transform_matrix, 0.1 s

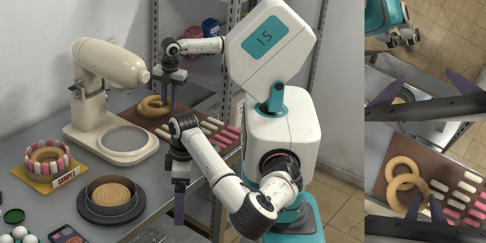R 410 -442 84, 0 -1 -100, -95 32 -1, 26. L 325 274 202, 0 0 -100, 0 100 0, 128. Camera 288 1427 1204, 3 -84 -54, -100 -6 3
right matrix: -0.320 -0.947 0.005 0.410 -0.947 0.320 -0.006 -0.442 0.004 -0.006 -1.000 0.084; gripper: 0.026
left matrix: -1.000 0.000 0.001 0.325 0.000 1.000 0.001 0.274 -0.001 0.001 -1.000 0.202; gripper: 0.128

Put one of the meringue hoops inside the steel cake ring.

right matrix: -0.245 -0.970 -0.005 0.387 -0.970 0.245 0.002 -0.394 -0.001 0.005 -1.000 0.084; gripper: 0.025
left matrix: -1.000 -0.001 0.002 0.325 -0.001 1.000 0.001 0.275 -0.002 0.001 -1.000 0.202
